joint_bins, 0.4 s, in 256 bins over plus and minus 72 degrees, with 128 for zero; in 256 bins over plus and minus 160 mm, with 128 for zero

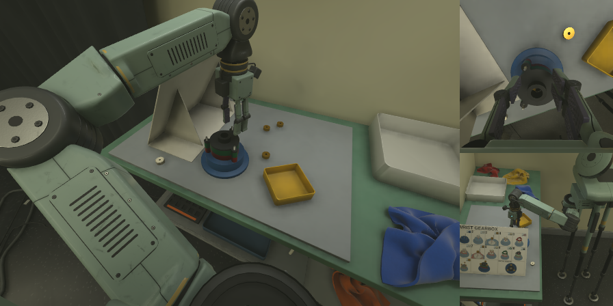R joints -77 115 72 101 62 101 2, 650 151 150, 1 0 -100, -54 -84 -1, 51. Torso joints 577. Base. Head 18 45. Camera 233 25 459, 67 22 -71, 31 -95 0

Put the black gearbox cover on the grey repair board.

120 126 125 134 127 129 130 109 128 128 128 128 128 128
